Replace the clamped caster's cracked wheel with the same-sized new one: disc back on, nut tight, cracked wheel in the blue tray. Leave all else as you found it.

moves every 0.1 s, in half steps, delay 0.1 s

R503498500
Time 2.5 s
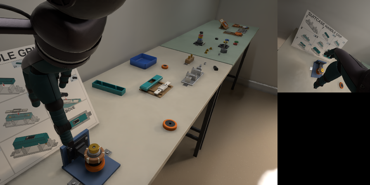C532 R471553313500600500436500577096t515488623i521606624m504606625r487607622l472604602e565473253

Rm500498500
Ri498500500m500481499r500489501l500498501
Ri496500500m500456485r500458494l502476507
Ri495500500m502445462r502437467l506446496
Rm502459456r503450447l507439468
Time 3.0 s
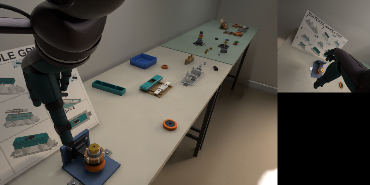C532 R471553313500600500436500577076t515488623i517605624m505552599r488550602l476562605e565473253

Ri498500500m502483469r502477457l505462455
Rl501489465
Rm500499494l500500486
Rm500500496r500500498l500501494
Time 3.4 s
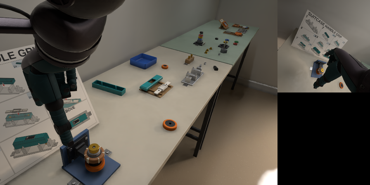C532 R471553313500600500436500577072t515488623i515605624m506544578r490539571l478538563e565473253

Rm500500497r500500498 B501498500
Rr500500498 B503493500
Rr500500498 B506486500
B509479500
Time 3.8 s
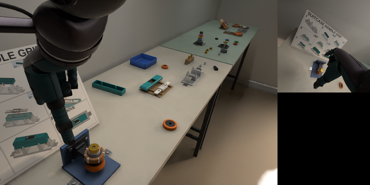C532 R472553315500600500436500577072t515488623i515605624m506544575r490539568l478539560e566473255

Rr500500498 B513472500
Rr500501499 B516465500
Rr500501499 B518459500
B520454500
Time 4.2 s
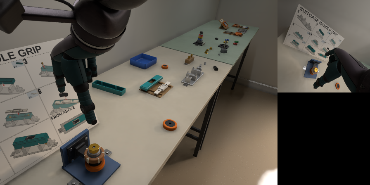C532 R479553329500600500436500577072t515488623i515605624m506544575r490540567l478539560e573473269

B522450500
B525445500
B527441500
B528438500
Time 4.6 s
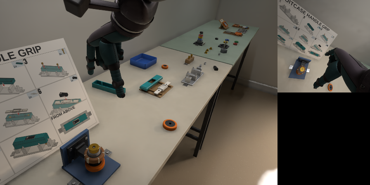C532 R490553352500600500436500577072t515488623i515605624m506544575r490540566l478539560e584473292

B528436500
B529434500
B530433500
B530432500
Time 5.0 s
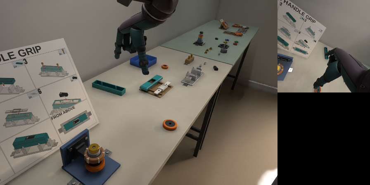C532 R505553383500600500436500577072t515488623i515605624m506544575r490540566l478539560e597473319

B530433500
B529434500
B528437500
B527440500
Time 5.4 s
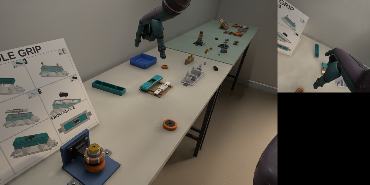C532 R517553407500600500436500577072t515488623i515605624m506544575r490540566l478539560e611473347

B526443500
B524447500
B522451500
B519457500
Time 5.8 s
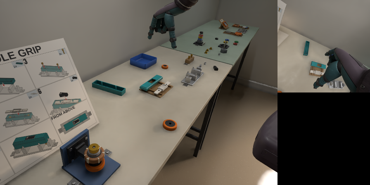C532 R528553429500600500436500577072t515488623i515605624m506544575r490540566l478539560e622473369

B517463500
B514469500
B511475500
B508482500
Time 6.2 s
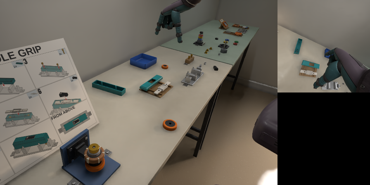C532 R535553444500600500436500577072t515488623i515605624m506544575r490540566l478539560e629473383

B505489500
hold
hold
R500498494t500501500i500499500 B500500500
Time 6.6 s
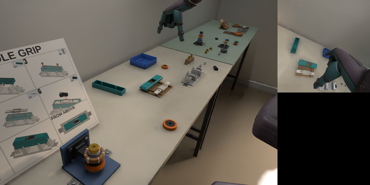C532 R536553446500600500436500577072t515488623i515605624m506544575r490540566l478539560e630473386

R492500480t500512501i500489501
R481504460500502500500t500512501i500488501
R466506430500504500500t500513499i500485495
R456508409500506500500t500511493i500486487
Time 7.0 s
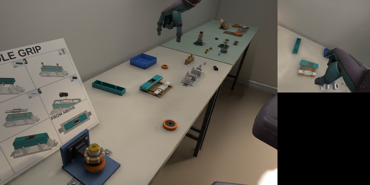C532 R533554440500600500437500577052t515501624i515591624m506544575r490540566l478539560e629473385

R448508392500506500500t500513486i500486484
R444510385500508500500t501511484i501489488
R441510382500508500500t501511489i501490495
R441512382500508500500t500505497i500499500m500500499l501500499
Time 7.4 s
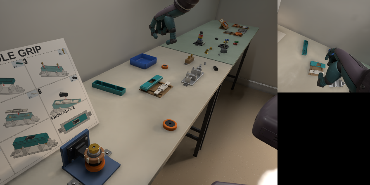C532 R524555421501600500440500580028t516516608i516574608m506544575r490540566l478539560e624474384

R441510382500506503500t500513496i501491496m500500497r500500498l501500498
R443510380500506500500t500504499i500498499m500499500r500500499l501500500
R443510380500506500500m500500501
R441510379500508500500t500497500i500499501r500500501l500500501
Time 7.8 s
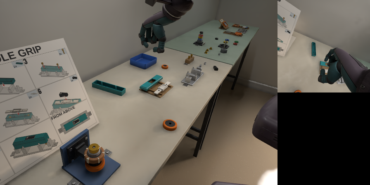C532 R513557401501600500443500582018t516524606i517570607m506543574r490540565l479539559e615476382

R441512382499508501500t501507498i502490497m500500498r500500498l500500498
R443510380499508501500t501501500i500501500m501500500r500500501l499500500
R443510380500506500500i499504501m500500501r500500501l500500501
R443510380500506500500m500500501r500500501l500500501
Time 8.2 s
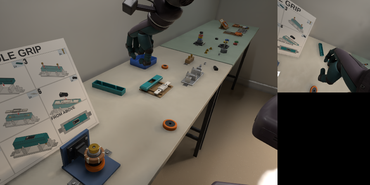C532 R503559380500600500447500585016t517525606i517569607m507543574r490540566l478539559e603481377

R441512382500506500500
R441512382500508500500
R441512382
R443510383500506503500
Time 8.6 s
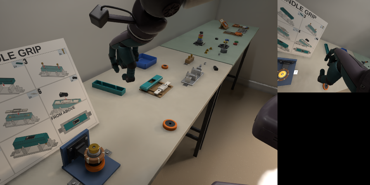C532 R491562358501600500451500587018t517524606i517571607m506543574r490540566l478539560e590490368

R447510390500506503500
R454508400500506503500
R463508419500506500500
R471504439
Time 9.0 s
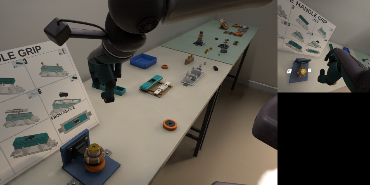C532 R483563341500600500454500589018t517524606i517571607m506543574r490540566l478539560e579502357

R484502466
hold
hold
R503498500
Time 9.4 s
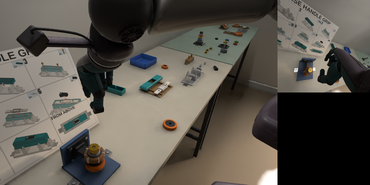C532 R481564338500600500454500589018t517524606i517571607m506543574r490540566l478539560e576507354

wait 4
R506496500
hold
hold
R503498500
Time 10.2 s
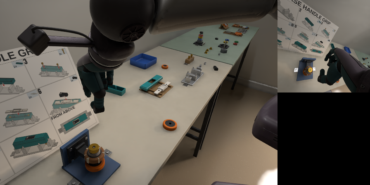C532 R482563338500600500454500589018t517524606i517571607m506543574r490540566l478539560e577506354

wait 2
R503502500
R503514500e496520501
R503530500e496538501
R501550501e496552501
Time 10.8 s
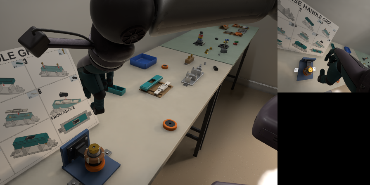C532 R482567338500600500454500589018t517524606i517571607m506543574r490540566l478539560e576509354

R501558501e497556500
R504560501e497556500
R504558501e499558499
R503554500e499558499
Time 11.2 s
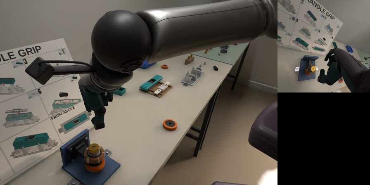C532 R482577338500600500454500589018t517524606i517571607m506543574r490540566l478539560e576517355

R503548500e497556497
R503546500e497554497
R503548500e499554499
R503542500e499554499
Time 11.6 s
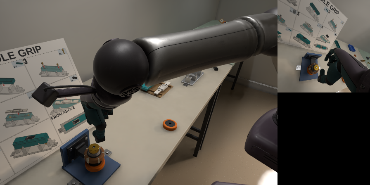C532 R482585338500600500454500589018t517524606i517571607m506543574r490540566l478539560e576526354

R503528500e499546499
hold
hold
hold
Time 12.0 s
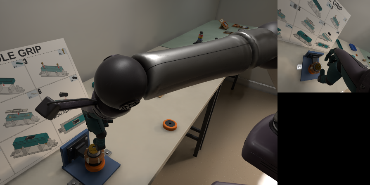C532 R482588338500600500454500589018t517524606i517571607m506543574r490540566l478539560e576532355

hold
R503504500
R501522501
R503544503
R503556503
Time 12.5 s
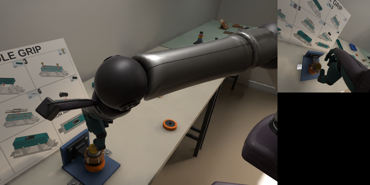C532 R482590338500600500454500589018t517524606i517571607m506543574r490540566l478539560e576532355

R503552503
R501534501
hold
hold
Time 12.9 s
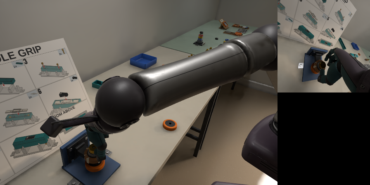C532 R481599338500600500454500589018t517524606i517571607m506543574r490540566l478539560e575533354

R503500500
hold
hold
Rt500505500i500495500
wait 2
